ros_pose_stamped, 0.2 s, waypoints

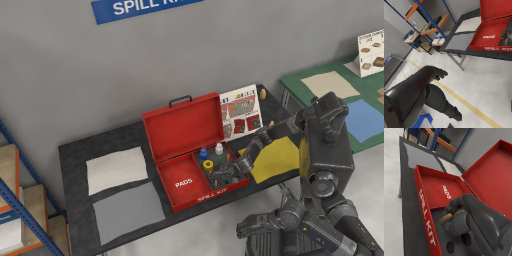R 471 15 65, 18 8 -98, 97 -16 16, 10, tips 16 33 124, 24 58 125, 6 58 126, -10 43 56, -22 42 51. L 268 397 337, 0 0 -100, -100 0 0, 96, tips 15 12 123, 21 -106 124, 4 -106 125, -13 -107 122, -28 -104 102. Base. Camera 341 983 1484, 17 -68 -71, -98 -19 -5
right_pose: {position: {x: 0.4709, y: 0.0152, z: 0.0647}, orientation: {x: 0.755, y: 0.648, z: 0.096, w: 0.027}}
right_gripper: {position: 0.0097}
right_thumb: {thumb_x: 0.0162, thumb_y: 0.0332, thumb_z: 0.1242}
right_index: {index_x: 0.0242, index_y: 0.0580, index_z: 0.1249}
right_middle: {middle_x: 0.0064, middle_y: 0.0578, middle_z: 0.1258}
right_ring: {ring_x: -0.0099, ring_y: 0.0431, ring_z: 0.0561}
right_little: {little_x: -0.0220, little_y: 0.0422, little_z: 0.0509}
left_pose: {position: {x: 0.2684, y: 0.3968, z: 0.3367}, orientation: {x: 0.707, y: -0.707, z: 0.001, w: 0.001}}
left_gripper: {position: 0.0960}
left_thumb: {thumb_x: 0.0150, thumb_y: 0.0120, thumb_z: 0.1231}
left_index: {index_x: 0.0211, index_y: -0.1057, index_z: 0.1242}
left_middle: {middle_x: 0.0040, middle_y: -0.1062, middle_z: 0.1253}
left_ring: {ring_x: -0.0126, ring_y: -0.1069, ring_z: 0.1215}
left_little: {little_x: -0.0281, little_y: -0.1044, little_z: 0.1022}
base: {forward: 0.0000, left: 0.0000, turn_left: 0.000}

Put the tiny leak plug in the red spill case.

right_pose: {position: {x: 0.4706, y: 0.0152, z: 0.0583}, orientation: {x: 0.755, y: 0.648, z: 0.096, w: 0.027}}
right_gripper: {position: 0.0000}
right_thumb: {thumb_x: 0.0165, thumb_y: 0.0410, thumb_z: 0.1222}
right_index: {index_x: 0.0235, index_y: 0.0556, index_z: 0.1242}
right_middle: {middle_x: 0.0058, middle_y: 0.0523, middle_z: 0.1230}
right_ring: {ring_x: -0.0100, ring_y: 0.0424, ring_z: 0.0563}
right_little: {little_x: -0.0216, little_y: 0.0423, little_z: 0.0510}
left_pose: {position: {x: 0.2684, y: 0.3968, z: 0.3367}, orientation: {x: 0.707, y: -0.707, z: 0.001, w: 0.000}}
